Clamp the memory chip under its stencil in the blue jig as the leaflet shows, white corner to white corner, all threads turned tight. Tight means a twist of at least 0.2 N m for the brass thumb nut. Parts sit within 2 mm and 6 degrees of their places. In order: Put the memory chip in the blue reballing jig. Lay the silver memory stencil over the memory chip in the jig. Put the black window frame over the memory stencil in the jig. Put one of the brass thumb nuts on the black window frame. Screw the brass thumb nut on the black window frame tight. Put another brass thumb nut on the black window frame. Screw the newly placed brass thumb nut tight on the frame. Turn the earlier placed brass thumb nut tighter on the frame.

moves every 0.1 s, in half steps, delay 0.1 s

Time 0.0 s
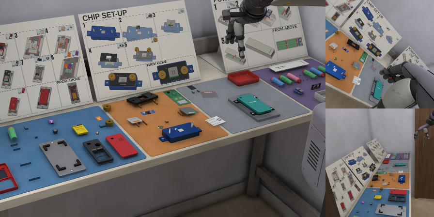C529 R551635580500600500478500598081t513490603i518589604m503590605r489590602e632594550

hold
B504500503
R500500498 B513499512
R498500502 B526497523
B539496534
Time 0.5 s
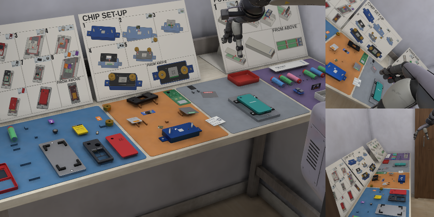C529 R546634583500600501473499596081t513490603i518589604m503590605r489590602e629594556

B551496544
B559496551
B563496556
B565496557
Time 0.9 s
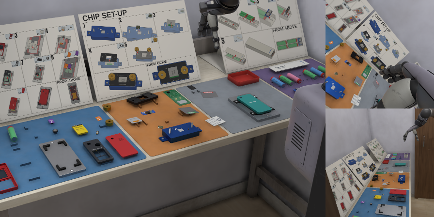C529 R529635598500600500461500592081t513490603i518589604m503590605r489590602e614594582

B564496556
B560496553
B552497547
B543497538
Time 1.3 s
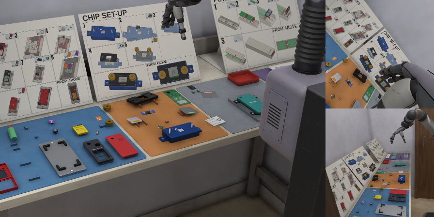C529 R506635610500600500447500585081t513490603i518589604m503590605r489590602e593594607

B531497527
B518498516
hold
hold
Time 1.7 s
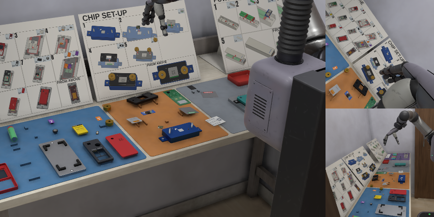C529 R498635613500600500443500582081t513490603i518589604m503590605r489590602e585593615

hold
hold
hold
hold
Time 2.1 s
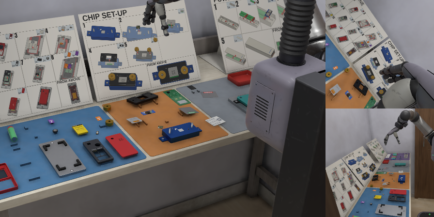C529 R499635612500600500443500582081t513490603i518589604m503590605r489590602e585594615

hold
hold
hold
Ri498500500m500490501r500495501
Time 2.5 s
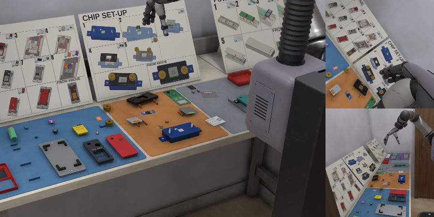C529 R499635612500600500443500582081t513490603i518589604m503590605r489590602e585594615

Ri497500500m500463490r500472498
Ri496500500m501450470r501448478
Rm502461461r502452460
Ri498500500m502481469r501472457
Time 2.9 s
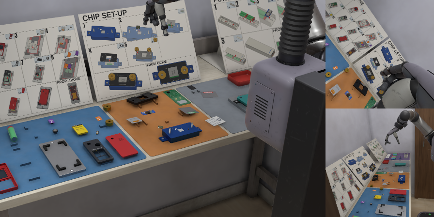C529 R499635612500600500443500582063t513490603i514589604m504541580r491541584e585594615

hold
Rm500498494r501499489
Rm500499496r500499496
R500512500500498500500t500507501i500493501
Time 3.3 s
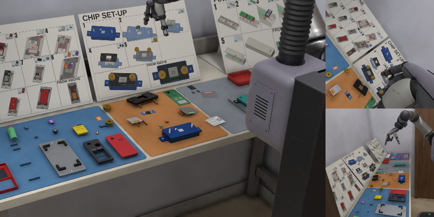C529 R499635612500600500443500582061t513489603i513589604m505537564r492534557e585594615

R500536502498494502500t500510499i499489497m500500498r500500499
R503572506497484506500t500512495i500489495
R506610513497474512500t500513488i500487486
R512640516498464516500t500511488i500489489
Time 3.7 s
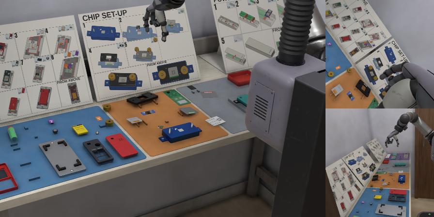C529 R499644613497600499437499578040t513503600i513574599m505537562r492534556e587596620

R516656516498456516500t500511491i500490492
R520662517496448514500t501511496i501490498
R520662517495444511500t501510498i501495500
R522662521491442507500t501505499i501495500
